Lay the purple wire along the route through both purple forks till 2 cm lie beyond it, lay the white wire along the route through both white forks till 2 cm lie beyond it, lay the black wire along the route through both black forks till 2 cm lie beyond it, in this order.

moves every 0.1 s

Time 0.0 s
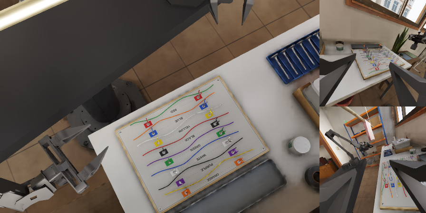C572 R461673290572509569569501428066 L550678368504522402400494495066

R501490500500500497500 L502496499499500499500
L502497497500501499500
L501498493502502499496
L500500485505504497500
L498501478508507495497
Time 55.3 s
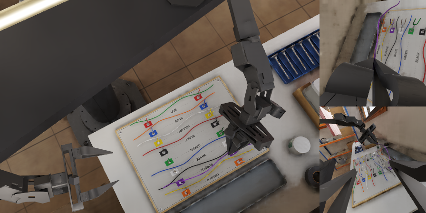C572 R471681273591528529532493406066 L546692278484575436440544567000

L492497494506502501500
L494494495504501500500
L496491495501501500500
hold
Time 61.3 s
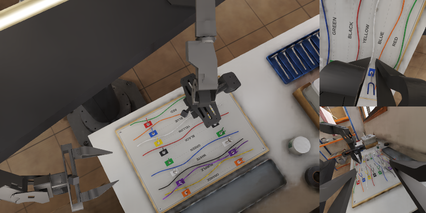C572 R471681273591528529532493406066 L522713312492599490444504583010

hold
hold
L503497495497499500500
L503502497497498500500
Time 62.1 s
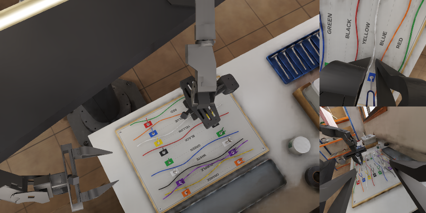C572 R471681273591528529532493406066 L522718311492599488442505582010

L503506498
L503503498499499500500
hold
hold
L502499498
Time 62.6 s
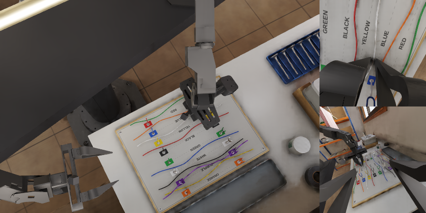C572 R471681273591528529532493406066 L522720311492599488442505581010

L502500498499500500496
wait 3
L502486493496500500500
L502474490494501500500
L503467488
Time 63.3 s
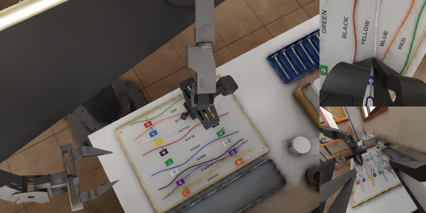C572 R471681273591528529532493406066 L522720311492599489442505582002

L504461487493500500497
L506456487491500501500
L507453490490500503500
L507449494490499505500
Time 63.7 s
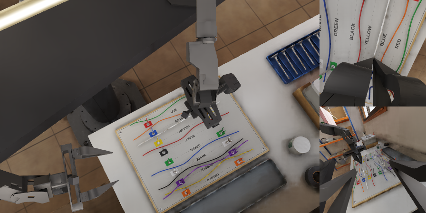C572 R471681273591528529532493406066 L522713310491599486443506582001

L506445499490499506500
L505440499489499507500
L504436496488500507500
L504441495489500506500
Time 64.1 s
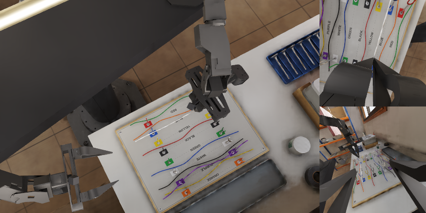C572 R471681273591528529532493406066 L523700310484596478442509581001

L504450495490499505500
L503461494
hold
L502476494494500500500
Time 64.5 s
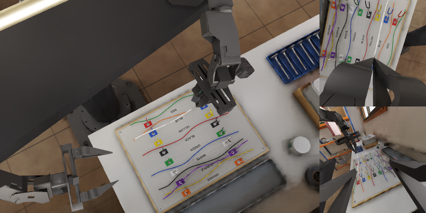C572 R471681273591528529532493406066 L524693310479594474441509580001

hold
hold
hold
hold
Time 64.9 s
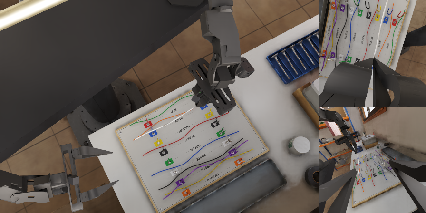C572 R471681273591528529532493406066 L524693310479594474441509580001

hold
hold
hold
hold
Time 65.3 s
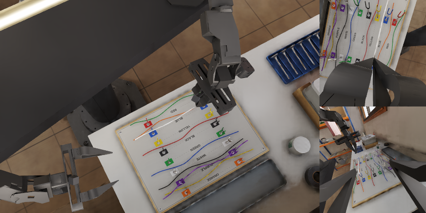C572 R471681273591528529532493406066 L524692310479594474441509580001

hold
hold
hold
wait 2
L504488492494498498500
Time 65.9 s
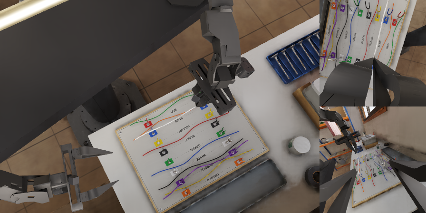C572 R471681273591528529532493406066 L524692310479594474441509580001

L506496489493497497500
L509498481489496494500
L512499474486495492500
L515497467483495490500
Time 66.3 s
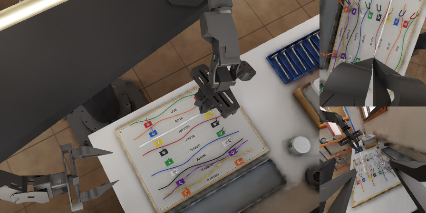C572 R471681273591528529532493406066 L527693305487592464439521576001

L516495462480495489500
L518492460479495489500
L520489459478495489500
L521489460480495490500
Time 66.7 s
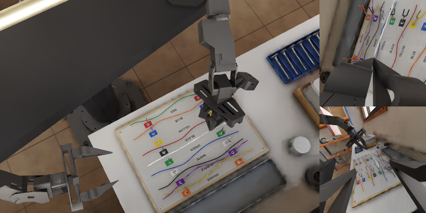C572 R471681273591528529532493406066 L534693293500584445438543566001

L521488463482496491500
L517489469487498493500
L513489477491500495500
L509489484
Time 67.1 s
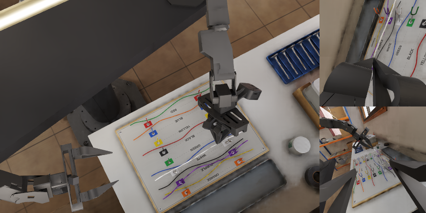C572 R471681273591528529532493406066 L538694286507577437440554560001

hold
hold
hold
hold
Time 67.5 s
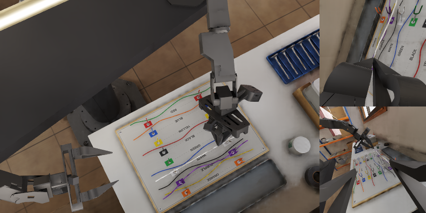C572 R471681273591528529532493406066 L538695285507577437440554559001

hold
hold
hold
hold
